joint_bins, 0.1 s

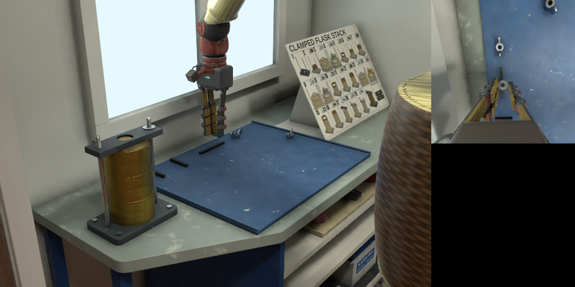R joints 6 57 25 56 0 40 79, 760 -72 69, 1 0 -100, -100 -8 -1, 23. Torso joints 445. Base. Camera -200 819 568, 68 -63 -38, -69 -73 -3

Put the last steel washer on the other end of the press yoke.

123 120 130 135 128 128 133 0 128 128 128 128
